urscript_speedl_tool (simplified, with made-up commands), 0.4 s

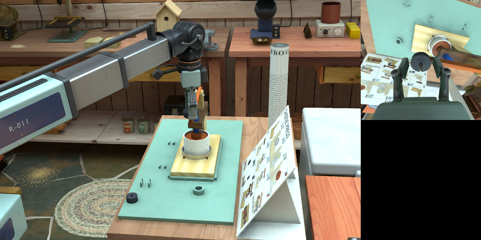R 5 562 1310, 0 100 0, -10 0 99, 58. Base. Camera 1487, -2 41 91, 100 5 0

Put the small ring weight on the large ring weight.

speedl(in_tool([0.022, -0.002, -0.049, 0.00, 0.00, 0.00]), a=5)
rq_move(100)
set_base([0.000, 0.000, 0.000])
